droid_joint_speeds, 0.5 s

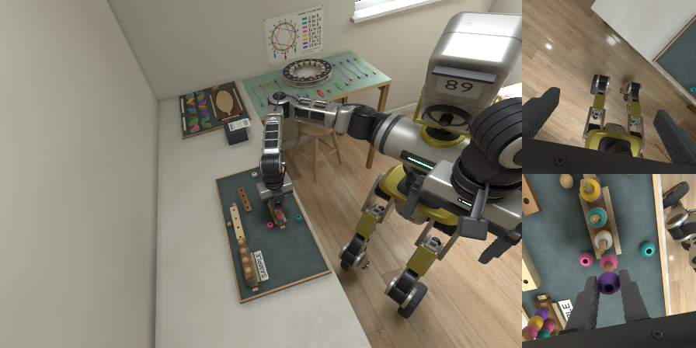R joints 105 72 -106 116 -87 86 -20, 380 -318 131, 0 0 -100, -89 45 0, 24. L joints 157 20 -126 77 -31 103 -137, 382 130 467, 0 0 -100, 0 -100 0, 110. Torso joints 384. Base. Camera 719 132 891, -38 -58 -72, -73 66 -15

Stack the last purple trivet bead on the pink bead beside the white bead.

[-0.17, -0.02, -0.07, -0.02, -0.14, -0.19, 0.01, 0.85, 0.00, 0.00, 0.00, 0.00, 0.00, 0.00, 0.00, 0.00, 0.000, 0.000, 0.000, 0.000]
